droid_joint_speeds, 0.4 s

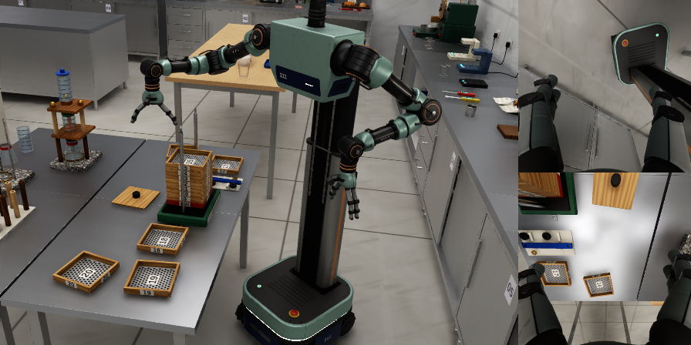R joints 4 60 92 60 -95 48, 428 -532 292, 0 0 -100, 69 -72 0, 126, tips 0 -92 134, 12 90 136, -12 90 136. L joints -59 23 137 12 -77 92, 123 281 162, 0 0 -100, -27 -96 0, 126, tips 0 75 145, 12 -74 147, -12 -74 147. Torso joints 846. Base. Camera 1419 1242 1085, -60 -66 -45, -75 65 4

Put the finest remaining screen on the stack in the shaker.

[0.01, -0.01, 0.03, -0.02, -0.02, 0.02, 0.00, 0.000, 0.000, 0.000, 0.000, 0.000, 0.000, 0.000, 0.000, 0.000, 0.00, 0.07, -0.02, 0.05, 0.03, 0.05, 0.00, 0.000, 0.000, 0.000, 0.000, 0.000, 0.000, 0.000, 0.000, 0.000, 0.000, -0.083, -0.180, 0.000]
